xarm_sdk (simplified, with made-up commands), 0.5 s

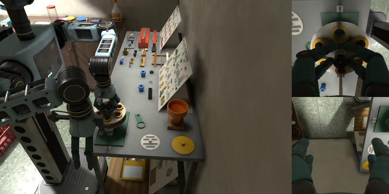R 404 -401 1147, 0 0 -100, 0 100 0, 112, tips 19 -66 131, 19 66 131, -19 66 131, -19 -66 131. L 382 -121 1031, 0 -1 -100, -100 2 0, 11, tips 19 14 129, 19 -13 128, -19 -20 131, -19 20 131. Base. Camera 588 -749 1631, -5 77 -64, 100 6 0
right.set_servo_cartesian([403.7, -400.8, 1147.3, 180.0, 0.0, 179.8])
right.set_gripper_position(850)
right.move_thumb(18.6, -65.9, 131.1)
right.move_index(18.6, 65.8, 131.2)
right.move_middle(-18.6, 65.8, 131.2)
right.move_ring(-18.6, -65.8, 131.2)
left.set_servo_cartesian([381.6, -121.1, 1030.6, 179.8, -0.4, -91.3])
left.set_gripper_position(81)
left.move_thumb(18.6, 14.4, 129.2)
left.move_index(18.6, -12.5, 128.1)
left.move_middle(-18.6, -20.2, 131.1)
left.move_ring(-18.6, 20.4, 130.9)
base.move(0.0, 0.0, 0.0)

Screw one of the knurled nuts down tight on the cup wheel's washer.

right.set_servo_cartesian([403.9, -400.8, 1147.2, 180.0, 0.0, 179.8])
right.move_thumb(18.6, -65.8, 131.2)
right.move_index(18.6, 65.7, 131.2)
right.move_middle(-18.6, 65.7, 131.2)
right.move_ring(-18.6, -65.7, 131.2)
left.set_servo_cartesian([381.6, -121.1, 1030.4, 179.8, -0.4, -91.4])
left.set_gripper_position(0)
left.move_thumb(18.6, 10.9, 128.2)
left.move_index(18.6, -7.5, 126.5)
left.move_middle(-18.6, -4.9, 125.7)
left.move_ring(-18.6, 6.2, 126.5)
